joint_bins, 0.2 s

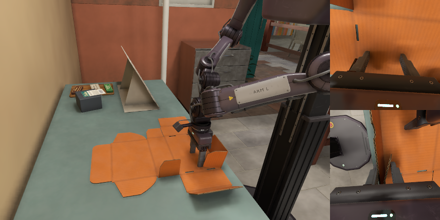R joints 3 26 -47 90 -37 -54 -4, 325 -65 831, 10 16 -98, 100 -2 10, 26. L joints 20 12 -51 60 -45 -57 86, 398 60 795, 0 0 -100, -2 -100 0, 70. Torso joints 946. Base. Camera 694 659 1314, -24 -86 -45, -97 25 4

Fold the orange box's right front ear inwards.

128 126 139 133 109 122 135 60 128 128 128 126 129 129 127 163 128 128 128 128
